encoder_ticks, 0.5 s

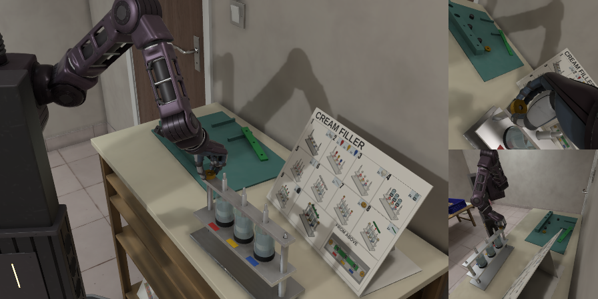R joints 22 141 -146 106 -110 -58 -140, -116 -514 198, 0 0 -100, 70 -71 0, 22, tips 12 20 104, 20 55 105, 4 55 105, -8 34 52, -17 33 46. Torso joints 706. Base. Camera -1102 -492 862, 85 -5 -52, -7 -100 -1
2295,3656,386,3257,794,1384,458,22,12,20,104,20,55,105,4,55,105,-8,34,52,-17,33,46,706,0,0,2048

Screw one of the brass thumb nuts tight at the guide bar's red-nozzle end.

1974,3584,540,3502,1365,1543,686,5,17,41,98,19,45,103,5,46,102,-9,33,49,-17,34,43,706,0,0,2048
